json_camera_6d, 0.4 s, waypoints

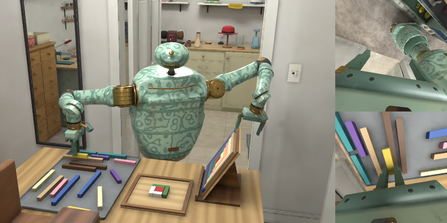R -425 188 1657, -3 94 33, -17 32 -93, 16. L 409 100 1833, -23 85 48, -97 -17 -16, 110. Base. Camera 806, 2 -94 -33
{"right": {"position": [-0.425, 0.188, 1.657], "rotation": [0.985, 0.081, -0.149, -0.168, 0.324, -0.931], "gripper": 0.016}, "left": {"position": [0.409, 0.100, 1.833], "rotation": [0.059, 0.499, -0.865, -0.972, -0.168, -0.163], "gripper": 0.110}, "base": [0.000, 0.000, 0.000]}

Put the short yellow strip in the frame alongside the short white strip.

{"right": {"position": [-0.312, 0.220, 1.555], "rotation": [0.983, 0.080, -0.163, -0.180, 0.326, -0.928], "gripper": 0.009}, "left": {"position": [0.409, 0.100, 1.832], "rotation": [0.059, 0.500, -0.864, -0.972, -0.168, -0.164], "gripper": 0.110}, "base": [0.000, 0.000, 0.000]}
